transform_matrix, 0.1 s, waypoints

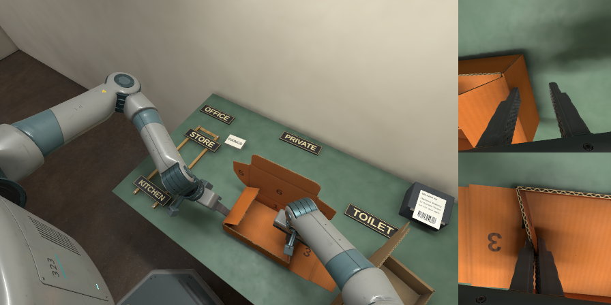R 567 -232 16, 0 2 -100, -18 98 2, 4. L 473 4 76, 28 -22 -93, -16 95 -28, 45. Base. Camera 287 -339 946, 35 46 -81, 71 -70 -9
right matrix: -0.983 -0.183 -0.003 0.567 -0.183 0.983 0.019 -0.232 -0.001 0.019 -1.000 0.016; gripper: 0.004
left matrix: -0.946 -0.162 0.280 0.473 -0.229 0.947 -0.225 0.004 -0.228 -0.277 -0.933 0.076; gripper: 0.045
base: 0.000 0.000 0.000

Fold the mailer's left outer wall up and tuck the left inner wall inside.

right matrix: -0.983 -0.181 0.002 0.562 -0.181 0.983 0.004 -0.224 -0.003 0.003 -1.000 0.007; gripper: 0.000
left matrix: -0.943 -0.149 0.298 0.479 -0.231 0.938 -0.260 -0.009 -0.241 -0.314 -0.918 0.078; gripper: 0.049
base: 0.000 -0.001 0.000
